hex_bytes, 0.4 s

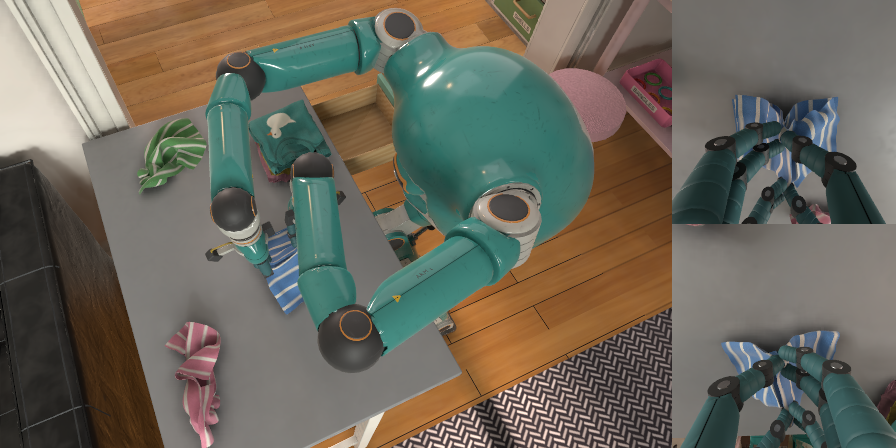R -131 966 462, 9 99 8, -47 -2 88, 0, tips 0 -8 145, 12 3 145, -12 3 147. L -54 966 508, -11 99 -4, 47 2 -88, 0, tips 0 6 145, 12 -11 145, -12 -6 148. Base. Camera 1740, 2 87 50, 100 -2 0

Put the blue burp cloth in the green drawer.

7B180E533800800800FFF8008008008008008008008008007A77F3531800800800FF6800800800800800800800800800800800800
